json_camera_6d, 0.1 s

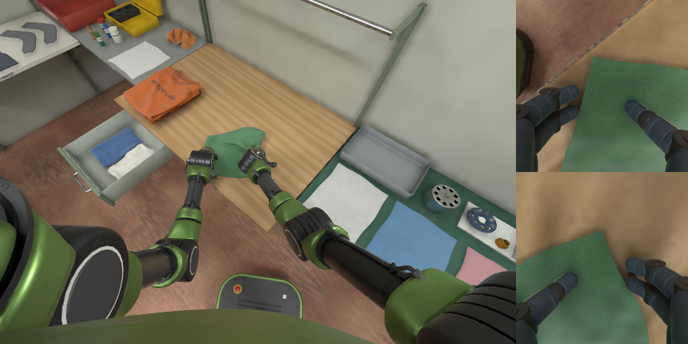R -4 -6 1036, 1 41 91, -25 88 -39, 48, tips 0 -33 146, 12 32 147, -12 32 147. L -206 -10 1039, 0 41 91, -11 -91 40, 47, tips 0 32 146, 12 -31 147, -12 -31 147. Base. Head 8 60. Camera 1719, 0 -50 -87
{"right": {"position": [-0.004, -0.006, 1.036], "rotation": [0.967, 0.229, -0.107, -0.253, 0.884, -0.393], "gripper": 0.048, "thumb": [0.000, -0.033, 0.146], "index": [0.012, 0.032, 0.147], "middle": [-0.012, 0.032, 0.147]}, "left": {"position": [-0.206, -0.010, 1.039], "rotation": [-0.994, 0.104, -0.043, -0.112, -0.908, 0.404], "gripper": 0.047, "thumb": [0.000, 0.032, 0.146], "index": [0.012, -0.031, 0.147], "middle": [-0.012, -0.031, 0.147]}, "base": [0.000, 0.000, 0.000], "head": [0.139, 1.049]}

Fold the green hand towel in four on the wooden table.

{"right": {"position": [-0.004, -0.005, 1.037], "rotation": [0.967, 0.229, -0.107, -0.253, 0.886, -0.388], "gripper": 0.048, "thumb": [0.000, -0.034, 0.146], "index": [0.012, 0.032, 0.147], "middle": [-0.012, 0.032, 0.147]}, "left": {"position": [-0.206, -0.010, 1.040], "rotation": [-0.994, 0.104, -0.043, -0.112, -0.908, 0.403], "gripper": 0.047, "thumb": [0.000, 0.032, 0.146], "index": [0.012, -0.031, 0.147], "middle": [-0.012, -0.032, 0.147]}, "base": [0.000, 0.000, 0.000], "head": [0.137, 1.049]}
